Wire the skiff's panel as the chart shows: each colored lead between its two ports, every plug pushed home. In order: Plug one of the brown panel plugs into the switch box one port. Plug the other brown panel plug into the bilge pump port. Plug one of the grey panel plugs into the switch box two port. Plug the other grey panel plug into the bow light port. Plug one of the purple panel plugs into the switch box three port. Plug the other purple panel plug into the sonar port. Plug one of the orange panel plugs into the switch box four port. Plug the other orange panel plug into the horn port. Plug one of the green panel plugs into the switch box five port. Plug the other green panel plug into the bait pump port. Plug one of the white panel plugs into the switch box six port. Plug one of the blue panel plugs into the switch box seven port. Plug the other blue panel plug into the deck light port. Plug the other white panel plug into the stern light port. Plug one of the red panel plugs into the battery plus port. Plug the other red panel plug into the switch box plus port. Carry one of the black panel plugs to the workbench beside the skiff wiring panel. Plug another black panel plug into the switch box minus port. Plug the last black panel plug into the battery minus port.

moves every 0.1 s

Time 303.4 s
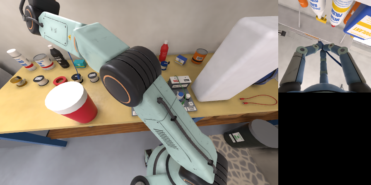C555 R436478374518420558406470487006t500483648i507499643m491500643e495536287 E495555

hold
hold
hold
hold
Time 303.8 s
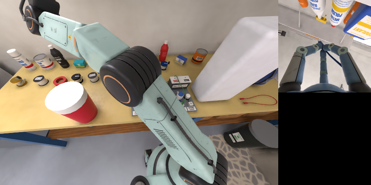C555 R436478374518420558406470487006t500483648i507499643m491500643e495536287 E495555

hold
hold
hold
hold
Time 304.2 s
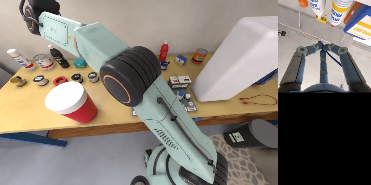C555 R436478374518420558406470487006t500483648i507499643m491500643e495536287 E495555

hold
hold
hold
hold
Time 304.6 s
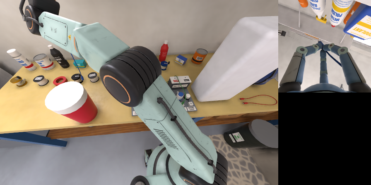C555 R436478374518420558406470487006t500483648i507499643m491500643e495536287 E495555

hold
hold
hold
hold
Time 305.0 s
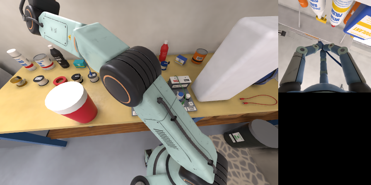C555 R436478374518420558406470487006t500483648i507499643m491500643e495536287 E495555

hold
hold
hold
hold
